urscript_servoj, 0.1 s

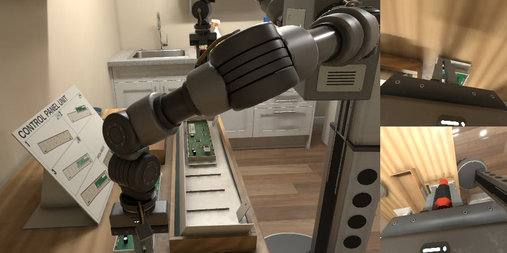R joints 133 44 -126 128 -69 22 72, 419 -310 280, -1 0 -100, -99 -11 1, 28. L joints 91 53 -122 79 -59 6 34, 521 500 27, 0 0 -100, 99 11 0, 8. Torso joints 776. Base. Camera 374 969 516, 8 -92 -38, -100 -7 -3
servoj([2.3248, 0.7690, -2.1924, 2.2359, -1.2064, 0.3871, 1.2600]) # right
rq_move(190) # right
servoj([1.5807, 0.9226, -2.1271, 1.3716, -1.0315, 0.1107, 0.5914]) # left
rq_move(237) # left
set_torso([0.776])
set_base([0.000, 0.000, 0.0000])

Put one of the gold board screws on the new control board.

rq_move(255) # right
servoj([1.5757, 0.9220, -2.1265, 1.3709, -1.0273, 0.1085, 0.5920]) # left
rq_move(243) # left
set_base([0.000, 0.000, 0.0001])
